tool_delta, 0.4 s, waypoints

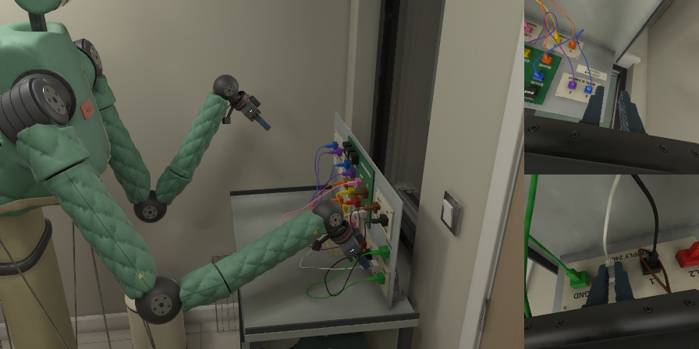R 283 895 1242, 56 83 7, -11 -1 99, 11. L -1 646 1744, 64 74 21, -31 0 95, 24. Base. Camera 983, -1 44 90, 100 2 0

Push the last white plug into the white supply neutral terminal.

R492499506500497500490 L499500502500500500500 B500500500
